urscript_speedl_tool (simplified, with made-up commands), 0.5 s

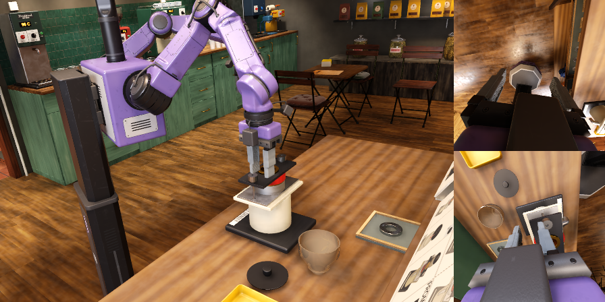R 54 399 841, 1 100 0, -72 1 70, 36. L 53 380 1591, 0 100 0, 52 0 -85, 94. Base. Camera 633, -3 38 93, 100 8 0

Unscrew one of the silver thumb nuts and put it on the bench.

right: speedl(in_tool([-0.008, 0.058, 0.001, 0.00, 0.00, 0.57]), a=5)
right: rq_move(158)
left: speedl(in_tool([0.000, 0.000, 0.000, 0.00, 0.00, 0.00]), a=5)
left: rq_move(0)
set_base([0.000, 0.000, 0.000])
